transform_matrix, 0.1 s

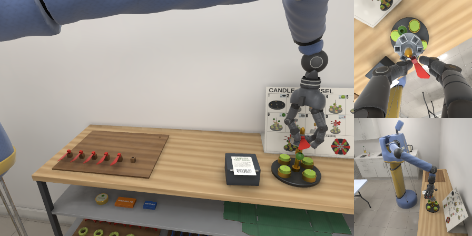R 809 -716 184, -10 0 -99, -39 -92 4, 28, tips 0 -12 177, 15 24 176, -15 54 178. Base. Camera -92 -703 638, 80 43 -41, 45 -89 -5
matrix: 0.917 -0.386 -0.105 0.809 -0.388 -0.922 0.003 -0.716 -0.098 0.038 -0.994 0.184; gripper: 0.028; thumb: 0.000 -0.012 0.177; index: 0.015 0.024 0.176; middle: -0.015 0.054 0.178
base: 0.000 0.000 0.000

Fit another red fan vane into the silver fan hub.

gripper: 0.031; thumb: 0.000 -0.011 0.177; index: 0.015 0.027 0.177
